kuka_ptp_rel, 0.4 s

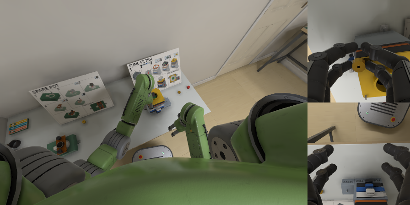R joints -3 -49 31 132 119 150 16, 233 -190 179, 0 0 -100, -26 97 0, 79, tips 18 -48 147, 18 47 146, -18 48 147, -18 -48 147. L joints -32 -6 43 72 125 141 -19, 430 -23 160, -1 0 -100, 100 7 -1, 3, tips 19 10 145, 18 -9 144, -18 -18 146, -18 19 146. Torso joints 817. Base. Camera 93 -10 863, 44 -7 -89, -17 -99 0

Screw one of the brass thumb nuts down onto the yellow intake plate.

R: PTP_REL {A1 -0.08, A2 -0.03, A3 -0.03, A4 0.07, A5 0.01, A6 -0.03, A7 0.10}
R: GRIP(79.6)
L: PTP_REL {A1 0.17, A2 0.19, A3 5.62, A4 -8.36, A5 3.29, A6 -4.81, A7 -43.08}
L: GRIP(0.0)
L: SET_thumb({thumb_x 0.0, thumb_y -10.7, thumb_z -4.3})
L: SET_index({index_x 0.0, index_y 15.2, index_z -6.3})
L: SET_middle({middle_x 0.0, middle_y 15.4, middle_z -6.8})
L: SET_ring({ring_x 0.0, ring_y -14.8, ring_z -6.5})
